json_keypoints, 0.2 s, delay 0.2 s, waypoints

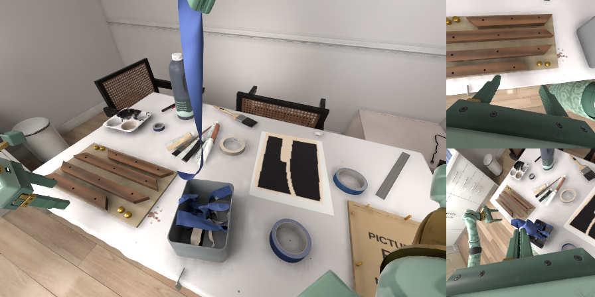R 408 -136 1258, 50 29 -82, 8 -95 -29, 1. L 594 204 887, 14 -38 -91, -94 -35 0, 80. Base. Head -29 44. Camera 185 -39 1271, 63 -35 -69, -48 -88 0
{"right": {"points": [348.1, -170.5, 1355.7, 407.3, -125.9, 1260.7, 409.0, -146.4, 1254.6]}, "left": {"points": [576.4, 249.6, 996.5, 546.6, 186.1, 886.9, 640.6, 221.7, 886.8]}, "base": [0.0, 0.0, 0.000], "head": [-0.498, 0.764]}

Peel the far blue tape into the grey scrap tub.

{"right": {"points": [323.0, -142.9, 1355.5, 378.9, -95.0, 1260.1, 380.5, -114.1, 1253.7]}, "left": {"points": [576.7, 249.3, 996.6, 547.0, 185.9, 887.0, 640.9, 221.5, 887.0]}}
